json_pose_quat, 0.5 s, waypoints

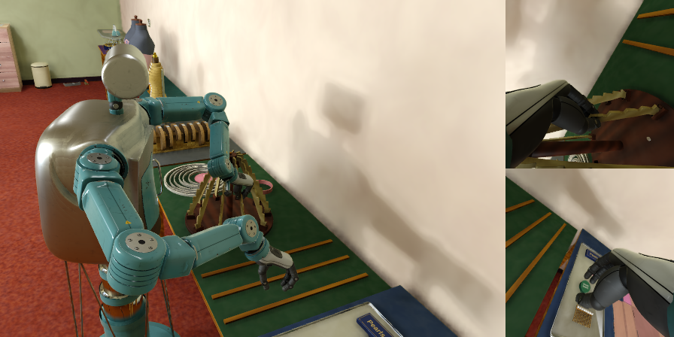R 497 -300 223, -1 0 -100, 100 10 -1, 32, tips 16 23 124, 21 70 125, 4 70 125. L 438 245 185, -7 38 -92, -92 -39 -9, 4, tips 15 -36 125, 22 -54 126, 4 -55 125. Base. Camera 341 -1077 950, 9 89 -44, 100 -8 4
{"right": {"position": [0.497, -0.300, 0.223], "rotation": [0.001, -0.672, -0.741, 0.003], "gripper": 0.032, "thumb": [0.016, 0.023, 0.124], "index": [0.021, 0.070, 0.125], "middle": [0.004, 0.070, 0.125]}, "left": {"position": [0.438, 0.245, 0.185], "rotation": [0.143, -0.823, 0.533, 0.137], "gripper": 0.004, "thumb": [0.015, -0.036, 0.125], "index": [0.022, -0.054, 0.126], "middle": [0.004, -0.055, 0.125]}, "base": [0.000, 0.000, 0.000]}

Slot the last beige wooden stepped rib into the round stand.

{"right": {"position": [0.472, -0.299, 0.246], "rotation": [0.030, -0.663, -0.748, 0.024], "thumb": [0.015, 0.023, 0.124]}, "left": {"position": [0.440, 0.238, 0.203], "rotation": [0.142, -0.822, 0.534, 0.137], "gripper": 0.016, "thumb": [0.015, -0.029, 0.124], "index": [0.021, -0.062, 0.126], "middle": [0.004, -0.063, 0.125]}}
